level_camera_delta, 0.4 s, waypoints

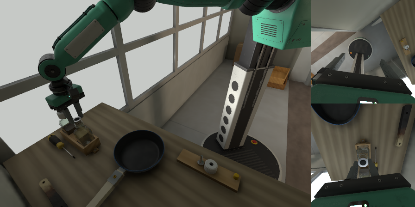R -334 372 465, -1 100 1, -48 1 -88, 31. L 651 82 428, 0 100 0, -98 0 -19, 110. Base. Camera 542, -3 57 82, 100 6 0

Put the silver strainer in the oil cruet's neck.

R500517499500500500496 L500500499500500500500 B500500500
